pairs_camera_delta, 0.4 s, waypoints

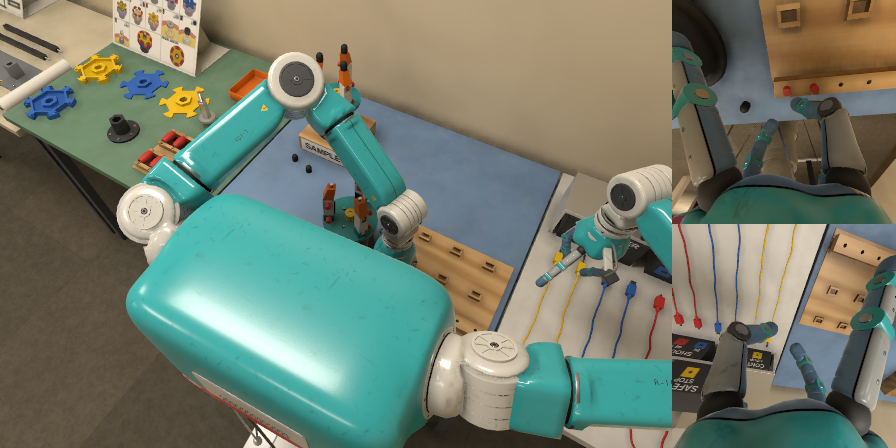R 451 73 798, 2 56 83, -48 -72 50, 24, tips 0 -18 123, 96 0 108, 0 19 124, -96 0 108. L 122 102 944, 1 57 82, 99 -12 7, 24, tips 0 19 123, 97 0 108, 0 -18 123, -94 0 110. Base. Camera 932, -2 -57 -82

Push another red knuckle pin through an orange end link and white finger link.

R: position x=+0 y=+0 z=+0 rotation rx=+0.0 ry=+0.0 rz=+0.1 grip=+1 thumb thumb_x=+0 thumb_y=+0 thumb_z=+0 index index_x=+0 index_y=+0 index_z=+0 middle middle_x=+0 middle_y=+0 middle_z=+0 ring ring_x=+0 ring_y=+0 ring_z=+0 | L: position x=+6 y=+30 z=+41 rotation rx=-0.5 ry=+0.3 rz=-0.2 grip=+1 thumb thumb_x=+0 thumb_y=+0 thumb_z=+0 index index_x=+0 index_y=+0 index_z=+0 middle middle_x=+0 middle_y=+0 middle_z=+0 ring ring_x=-2 ring_y=+0 ring_z=-2 | base forward=+0 left=+0 turn_left=+0.0
